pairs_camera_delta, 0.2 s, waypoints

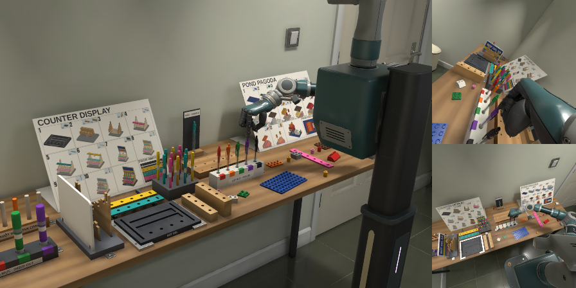R 115 -34 1782, -30 94 15, -83 -18 -52, 0, tips 21 45 80, 17 48 125, 6 44 74, -10 40 66, -22 39 60. Base. Camera 785, 4 -93 -37

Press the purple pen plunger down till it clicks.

position x=+6 y=-9 z=+2 rotation rx=+0.0 ry=+0.0 rz=+0.1 thumb thumb_x=+0 thumb_y=+0 thumb_z=+0 index index_x=+0 index_y=+0 index_z=+0 middle middle_x=+0 middle_y=+0 middle_z=+0 ring ring_x=+0 ring_y=+0 ring_z=+0 little little_x=+0 little_y=+0 little_z=+0 | base forward=+0 left=+0 turn_left=+0.0
